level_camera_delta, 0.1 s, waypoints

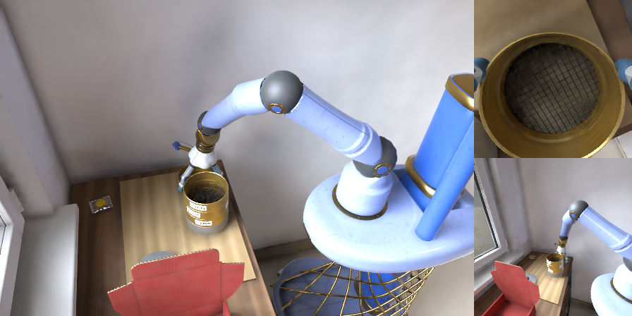R -108 959 936, -19 98 6, 68 8 73, 127, tips 0 -73 148, 61 35 147, -62 35 147. Base. Camera 1005, 2 68 73, 100 -2 0

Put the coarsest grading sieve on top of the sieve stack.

R500485500501500502486t500512502i483490503m518490503
